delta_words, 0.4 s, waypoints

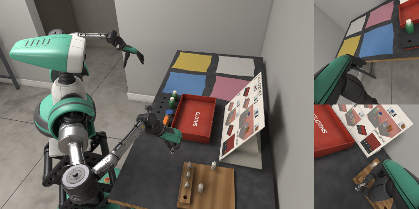R 26 842 740, 0 100 -1, 99 0 16, 0, tips 16 37 124, 16 56 126, 7 45 63, -10 42 56, -22 41 51. L -190 784 1389, 0 100 0, -95 0 -30, 96, tips 15 12 123, 21 -106 124, 4 -106 125, -13 -107 122, -28 -104 102. Base. Camera 975, -3 63 78, 100 5 0

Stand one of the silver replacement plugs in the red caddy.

R left 19 up 3 away 156 ccw 2t502515495i503485495m500500500r500500500l500500500 L right 0 B500500500
